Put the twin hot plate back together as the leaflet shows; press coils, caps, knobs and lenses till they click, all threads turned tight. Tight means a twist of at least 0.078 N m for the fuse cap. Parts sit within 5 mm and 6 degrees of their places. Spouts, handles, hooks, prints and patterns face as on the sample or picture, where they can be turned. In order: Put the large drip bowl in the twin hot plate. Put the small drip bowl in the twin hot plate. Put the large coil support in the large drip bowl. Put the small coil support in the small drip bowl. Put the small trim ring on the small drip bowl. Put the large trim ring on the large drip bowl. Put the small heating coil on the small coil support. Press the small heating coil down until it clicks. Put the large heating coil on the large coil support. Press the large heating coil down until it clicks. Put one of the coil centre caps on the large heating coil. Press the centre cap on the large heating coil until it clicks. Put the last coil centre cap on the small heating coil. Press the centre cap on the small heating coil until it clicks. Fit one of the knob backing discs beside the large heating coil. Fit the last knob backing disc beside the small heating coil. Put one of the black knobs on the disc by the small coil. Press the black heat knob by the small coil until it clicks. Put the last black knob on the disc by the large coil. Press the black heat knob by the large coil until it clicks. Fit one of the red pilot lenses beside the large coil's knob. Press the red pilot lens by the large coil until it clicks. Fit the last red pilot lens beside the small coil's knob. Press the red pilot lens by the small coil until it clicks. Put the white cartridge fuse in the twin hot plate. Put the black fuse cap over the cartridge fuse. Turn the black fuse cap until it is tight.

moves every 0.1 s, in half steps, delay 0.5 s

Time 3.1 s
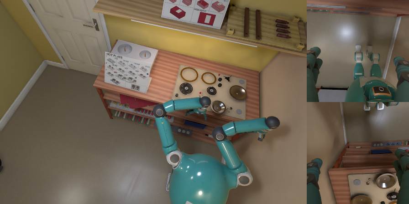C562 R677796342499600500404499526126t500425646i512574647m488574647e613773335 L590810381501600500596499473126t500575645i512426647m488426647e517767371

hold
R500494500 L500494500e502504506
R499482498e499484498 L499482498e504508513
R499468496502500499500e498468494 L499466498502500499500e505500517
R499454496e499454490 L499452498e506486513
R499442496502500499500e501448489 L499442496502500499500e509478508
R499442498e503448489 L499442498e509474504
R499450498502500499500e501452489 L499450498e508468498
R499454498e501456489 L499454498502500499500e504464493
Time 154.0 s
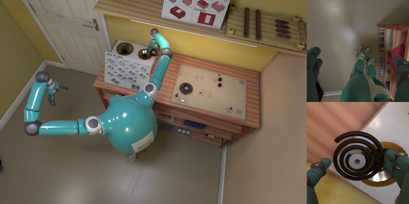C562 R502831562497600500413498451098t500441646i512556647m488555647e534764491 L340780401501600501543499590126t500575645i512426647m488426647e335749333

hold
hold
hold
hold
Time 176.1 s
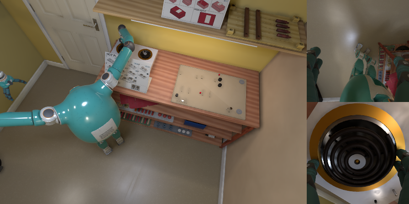C562 R433842583498600500551501414126t500419642i512577645m488576645e458769513 L265780414500600501538499593126t500575645i512426647m488426647e262749344

R500492500
hold
hold
Rt500504502i500498501m500497501
R499500502t500513503i500490503m500489503
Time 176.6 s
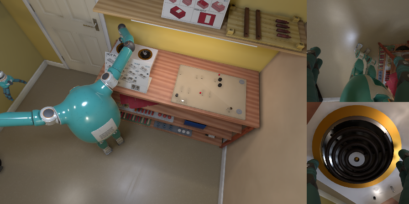C562 R434838583498600500551501414126t500420643i512578644m488578644e459768513 L265780414500600501538499593126t500575645i512426647m488426647e262749344

R497502503
Ri500491502m500490502
Ri500487501m500488501
R502502501t500507499i500489500m500490500
Rt500507500i500495500m500496500
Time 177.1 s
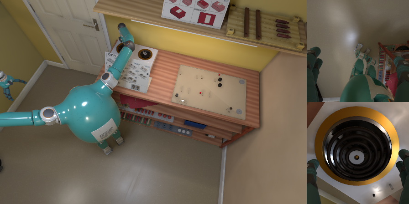C562 R434837583498600499551501414126t500421643i512578644m488578644e459768513 L265780414500600501538499593126t500575645i512426647m488426647e262749344

R500504500t500504500m500501500
Rt500499501i500497500m500497500
R500506500t500497500i500498500m500499500
R500510500t500499500i500499500m500500499
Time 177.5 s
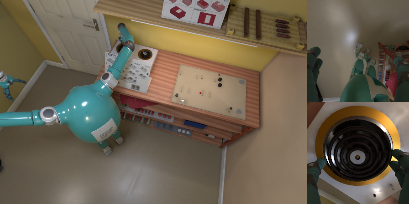C562 R433838583498600499551500414116t500433646i512566647m488565647e458768513 L265780414500600501538499593126t500575645i512426647m488426647e262749344

R500512500t500508500i500495500m500496500
R501514498t500502500i500499500m500499500
R501516498t500508501i500494501m500495501
R502520501t500513501i500490501m500490501
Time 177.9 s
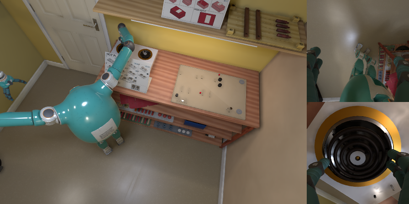C562 R433838583498600499551501414105t500438646i512560647m488560647e458768513 L265780414500600501538499593126t500575645i512426647m488426647e262749344

R502524501t500513501i500491501m500491501
R503530500t500510501i500492501m500492501
R503534500t500508501m500493501
R503538500t500506501i500494501m500495501
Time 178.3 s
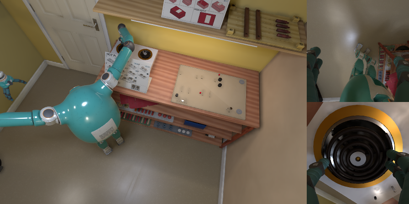C562 R433840583498600500551501414103t500438646i512558646m488559646e458769513 L265780414500600501538499593126t500575645i512426647m488426647e262749344

R503542500503498500500t500505500i500496501m500496501
R502504504500500500500t500504500i500497501m500497501 L502500507
R503504503
R502504501503500503500t500505501
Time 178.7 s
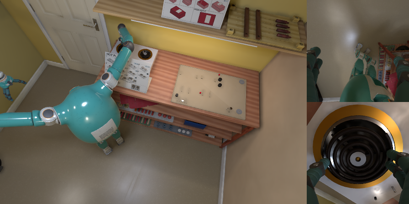C562 R433840583498600499550500414102t500439646i512559646m488559646e457769514 L265780414501600501538499593126t500575645i512426647m488426647e262749344

hold
Ri500496501m500496501
hold
R501502498m500498501
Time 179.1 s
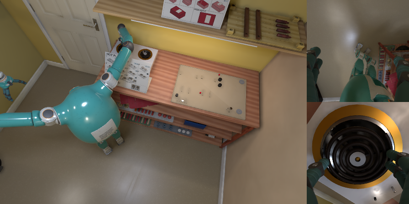C562 R433840583499600498551499414102t500439645i512558646m488558646e456770514 L265781414501600500538499593126t500575645i512426647m488426647e262749344

R503492497t500502500i500499500m500499500
R501480498t500500501i500502500m500502500
R501472498t500497500i500505500m500504500
R500476500
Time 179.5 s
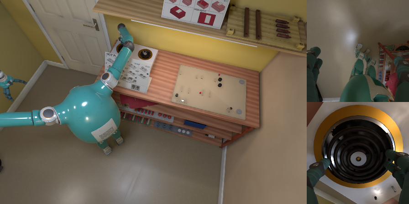C562 R433839583499600499551500414100t500440645i512556646m488557646e457769514 L265780414500600501538499593126t500575645i512426647m488426647e262749344

R500486500
hold
hold
L500500500
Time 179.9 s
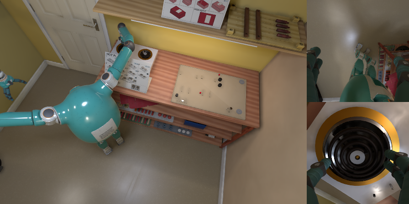C562 R433837583498600499551500414098t500441646i512556647m488557647e458768513 L265780415500600501538499593126t500575645i512426647m488426647e262749344

hold
hold
R499504502
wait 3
Rm500501500
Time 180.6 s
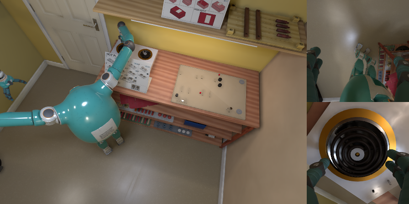C562 R433834583498600500551501414103t500439646i512559647m488559647e459767512 L265780415500600501538499593126t500575645i512426647m488426647e262749344

Rt500497500i500504500m500504500
Rt500491501i500509501m500509501
Rt500489501i500512500m500512500
Rt500490500i500511500m500511500
Rt500494499i500506499m500506499
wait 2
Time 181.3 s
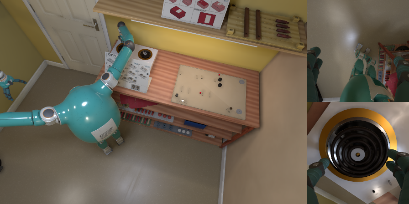C562 R433834583498600500551501414107t500438646i512561647m488561647e458767513 L265780415500600501538499593126t500575645i512426647m488426647e262749344

Rt500499500
R503496497500498500500t500507500i500493500m500493500
R511486493500496500500t500513500i500488500m500488500
R528480485500490500500i500488500m500488500
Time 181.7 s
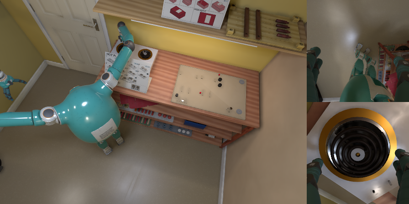C562 R433834583498600500551501414126t500426646i512574647m488574647e458767513 L265780415500600501538499593126t500575645i512426647m488426647e262749344

R554488469500478500500t500509500i500489500m500489500
R577496457500466500500t500507500i500489500m500489500
R590500450500456500500i500488500m500489500
R592500449500448500500t500505500i500489500m500489500
R586500452498444499500t500506500i500488497m500489498
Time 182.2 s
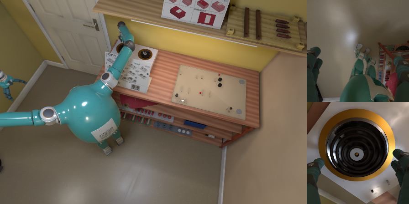C562 R434833582498600500552501415119t500432646i512567647m488567647e459766512 L265780415500600501538499593126t500575645i512426647m488426647e262749344

R582500454497444500500t500507500i500488493m500489494
R579502454497446500500t500508499i500487487m500488488
R581502455500446500500t500509498i500488487m500488486
R581500455500444500500t500509494i500490490m500489489
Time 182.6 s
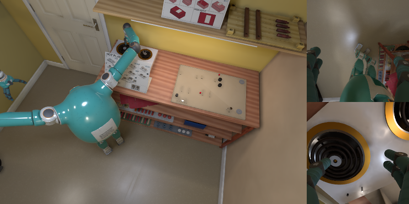C562 R449831574499600500571501429094t500442646i512553647m488554647e472763503 L265780415500600501538499593126t500575645i512426647m488426647e262749344

R582500454500446500500t500509491i500497495m500491494e531488453
R584500452500448500500t500510488i500498498m500497498e530492452
R581500455500454500500t500512489i500497500m500497500
R573500459498462499500t500510492
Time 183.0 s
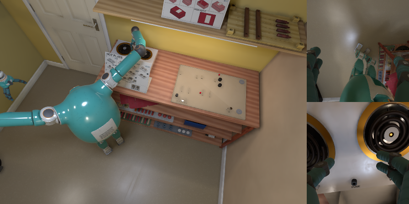C562 R468831564499600500593501463072t500449646i512538640m488539641e482758492 L265780415500600501538499593126t500575645i512426647m488426647e262749344

R559500466498472499500t500506498i500499500m500499500
R544500474500482500500t500497504i500498499m500497499
R530500483500490500500t500497501i500499500m500499500
R514500493t500503498i500500501
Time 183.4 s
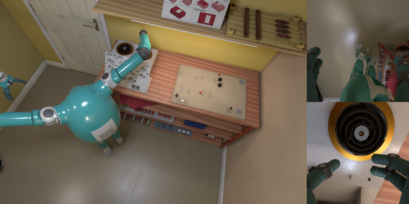C562 R486831555499600501600501503050t500462637i512529630m488528631e489755481 L265780415500600501538499593126t500575645i512426647m488426647e262749344

Rt500508496i500498500m500498500
Rt500499498i500499500m500501500
R500500500t500501500i500500499m500501500
Ri500501500
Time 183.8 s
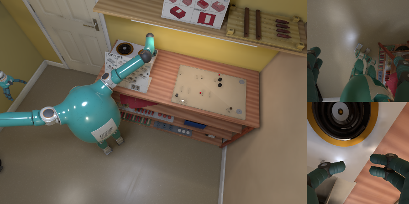C562 R499831547499600501597500524039t500470631i512527630m488526631e492754475 L265780415500600501538499593126t500575645i512426647m488426647e262749344

hold
hold
R500498500
hold
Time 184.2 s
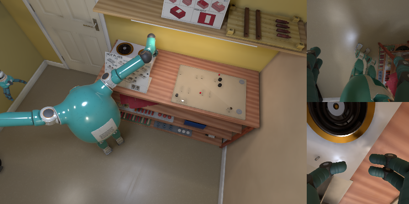C562 R501832546500600500597500526035t500473629i512525631m488525631e492754474 L265780415500600501538499593126t500575645i512426647m488426647e262749344

hold
hold
B499500498
B495499489
B488497475
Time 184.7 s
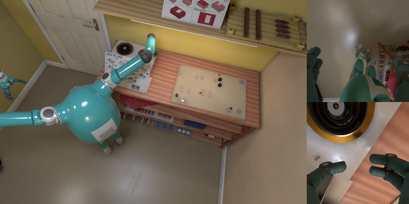C562 R501831546500600500597500526036t500473630i512526631m488526631e492754474 L265780415500600501538499593126t500575645i512426647m488426647e262749344

B481495460
B476493448
B471493438
B468493431
B466492427
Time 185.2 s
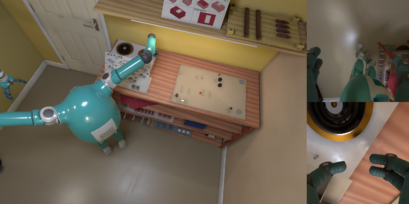C562 R503831545500600500597500525036t500473630i512526631m488526631e494754472 L265781416501600501539499592126t500575645i512426647m488426647e262749345

B466492427
B468493430
B471493437
B475494446
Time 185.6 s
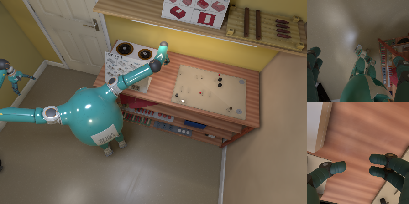C562 R532831519500600500599500510036t500473630i512526631m488526631e512754449 L278780427501600500552499585126t500575645i512426647m488426647e264749358

B480495458
B487497471
B494498486
hold
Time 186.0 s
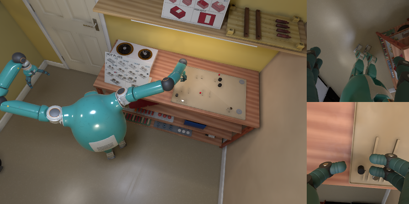C562 R567831474500600500599500488036t500473630i512526631m488526631e532754410 L299780439500600500569499572126t500575645i512426647m488426647e269749375

hold
hold
hold
R503512492500494500500t500499500i500501500m500501500
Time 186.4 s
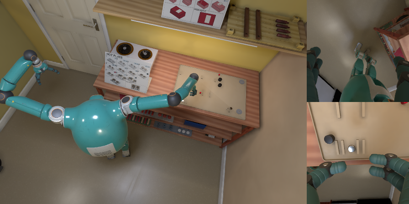C562 R583831443500600501597501475036t500473630i512526631m488526631e539754385 L312780444500600500578499562126t500575645i512426647m488426647e275749385

R506526487500490500500t500492502i500510505m500510505
R507540483500486500500t500489509i500516514m500516514
R509550481500482500500t500486514
R509558481500484500500
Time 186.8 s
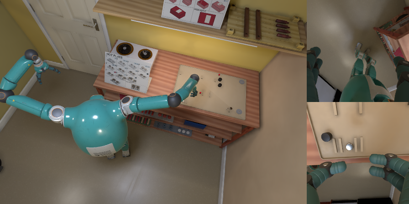C562 R583831443500600500597500475036t500473630i512526631m488526631e540754384 L313781445501600500579499562126t500575645i512426647m488426647e275749385

R509560485500486500500i500503503m500503503
R506550491m500501501
R503536496500496500500i500500501
R500524498t500499499
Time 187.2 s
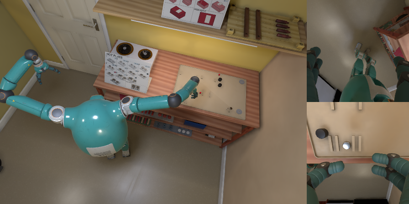C562 R584836440500600500598500481050t500467633i512534636m488534636e540754384 L313780445501600500579499562126t500575645i512426647m488426647e275749385

R500514498
R500506500
R500502500
hold
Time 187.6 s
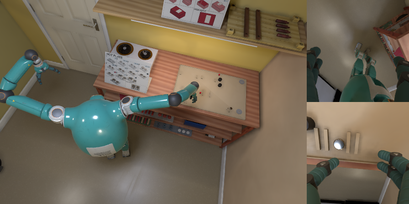C562 R586849437500600500600500491069t500457645i512543645m488543645e541756387 L313780445501600500579499562126t500575645i512426647m488426647e275749385

hold
hold
hold
hold
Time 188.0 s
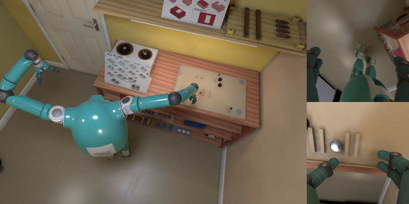C562 R586852437500600500600500492070t500456644i512543645m488543645e541757389 L313780445501600500579499562126t500575645i512426647m488426647e275749385

R500500502
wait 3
R498508498498498498500
R498518498499498496500
R498520498499500494500
R500516500
R501508504
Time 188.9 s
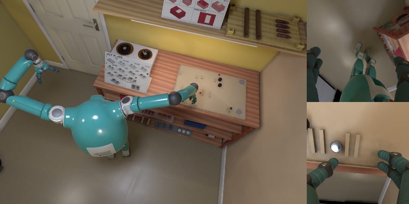C562 R586852437500600500600500492070t500456644i512543645m488543645e541757389 L313780445501600500579499562126t500575645i512426647m488426647e275749385

R503504509500500498500
R503502517500504498500
R504500521500508500500
R506500523500512500500
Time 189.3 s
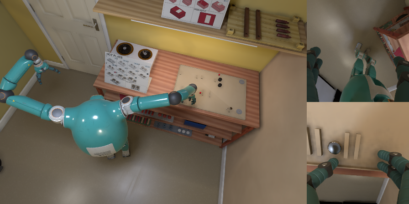C562 R586856437503600499600497492070t500456644i512543645m488543645e541757390 L313780445501600500579499562126t500575645i512426647m488426647e275749385

R508500524500516500500
R508500524500518500500
R508500524500518498500
R508500524500518498500
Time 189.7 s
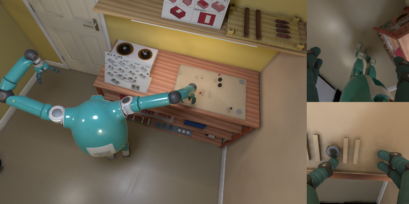C562 R586857439504600499599496490070t500456644i512543645m488543645e541758392 L313780445501600500579499562126t500575645i512426647m488426647e275749385

R506500521500518500500
R507500517500516500500
R506500513500510500500
R503500509500506500500
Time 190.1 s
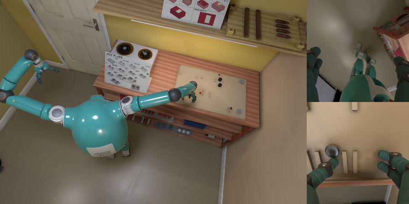C562 R588857444503600499598497478070t500456644i512543645m488543645e541760397 L313780445501600500579499562126t500575645i512426647m488426647e275749385

hold
hold
hold
R500490498t500505494i500492489m500491489
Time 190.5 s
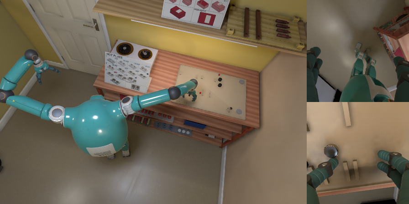C562 R589857449503600498594496466070t500456644i512543645m488543645e541761402 L313780445501600500579499562126t500575645i512426647m488426647e275749385

R500482500t500510489i500488486m500488486
R492480513502496502500t500512486i500489487m500489487
R483486527503492507500t500509490i500491493m500491493
R473494538503494505500t500506495i500498498m500497498
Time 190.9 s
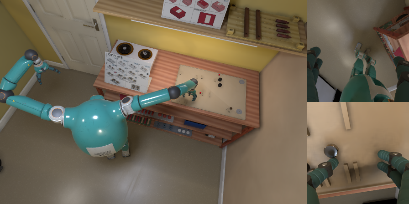C562 R589857449503600498594496465070t500456644i512543645m488543645e541762404 L313780445501600500579499562126t500575645i512426647m488426647e275749385

R465504541i500497499m500496499
R467510529t500501502m500499500
R475514514t500495506i500496499m500497499
R487510506t500494503i500499500m500499500
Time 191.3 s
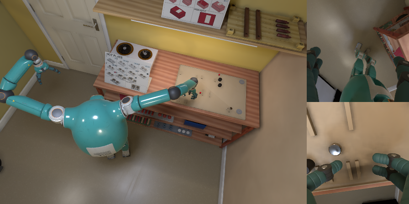C562 R588853451502600499594498467046t500467633i512530632m488531632e541761402 L313780445501600500579499562126t500575645i512426647m488426647e275749385

Rt500504498
R500500500t500510494i500498499m500498499
Rt500502497i500500501m500500501
R500502500t500500499i500500501
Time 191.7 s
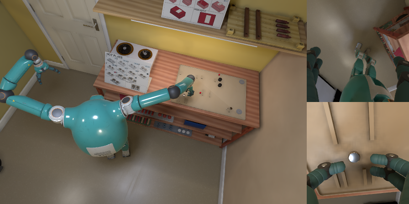C562 R581854458501600500595499468039t500471630i512527630m488527630e541761404 L313781445501600500579499562126t500575645i512426647m488426647e275749385

R500510500t500499501i500501501m500501501
R498520500500500502500
R498522500t500501500
R500518500
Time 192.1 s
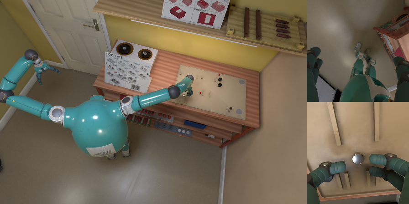C562 R580855458501600500595499468035t500474629i512525630m488525630e541761404 L313780445501600500579499562126t500575645i512426647m488426647e275749385

R500514500
R500510500
hold
hold
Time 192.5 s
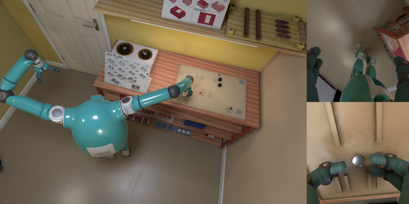C562 R580858458500600500595500468036t500473630i512526631m488526631e541762406 L313780445501600500579499562126t500575645i512426647m488426647e275749385

hold
R500502502
R500508502
R500512500
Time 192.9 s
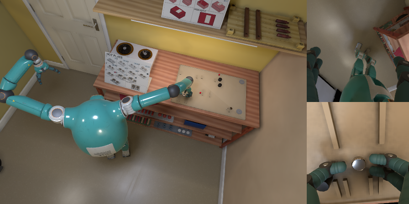C562 R580861458500600500595500468036t500473629i512526631m488526631e541763407 L313780445501600500579499562126t500575645i512426647m488426647e275749385

R500500500
hold
hold
hold
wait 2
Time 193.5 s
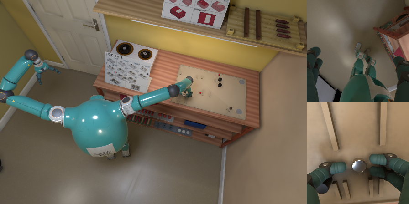C562 R580861458500600500595500468036t500473629i512526630m488526630e540764408 L313780445501600500579499562126t500575645i512426647m488426647e275749385

Rt500501500i500498500m500498500
Rt500505500i500495500m500495500
R500502500
Ri500495500m500495500
R500504500t500503500i500495500m500495500
Ri500495500m500495500
R500502500t500498500i500495500m500495500
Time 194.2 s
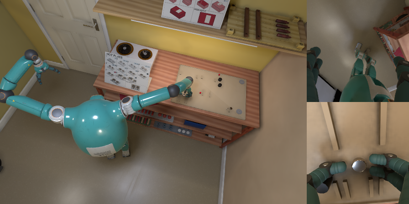C562 R580861458500600500595500468036t500473629i512526631m488526631e541764408 L313780445501600500579499562126t500575645i512426647m488426647e275749385

Rt500497500i500495500m500495500
Ri500495500m500495500
Ri500495500m500495500
Ri500495500m500495500
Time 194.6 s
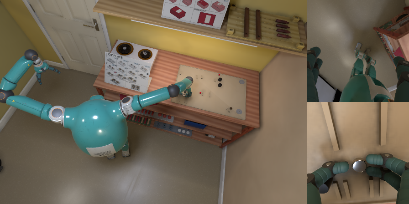C562 R580861458500600500595500468026t500477629i512520631m488520631e540764408 L313780445501600500579499562126t500575645i512426647m488426647e275749385

Ri500495500m500495500
Ri500495500m500495500
Ri500495500m500499500
Rt500504500i500500499
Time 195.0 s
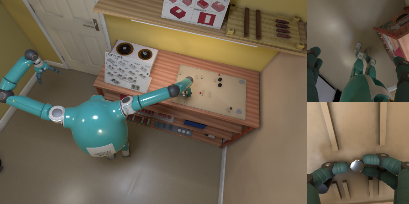C562 R580861458500600500595500468022t500476629i512515630m488515631e541764408 L313780445501600500579499562126t500575645i512426647m488426647e275749385

R498504502t500507499i500499499m500499499
Rt500509498i500498498m500497498
R500502500i500495498m500495498
Ri500495497m500494497
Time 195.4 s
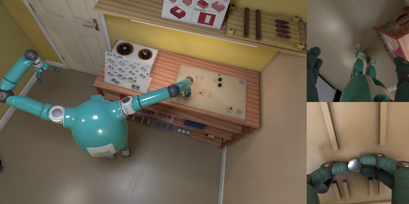C562 R580861458500600500595500468018t500475629i512510631m488511631e540764408 L313780445501600500579499562126t500575645i512426647m488426647e275749385

Ri500494497
hold
hold
R502484500
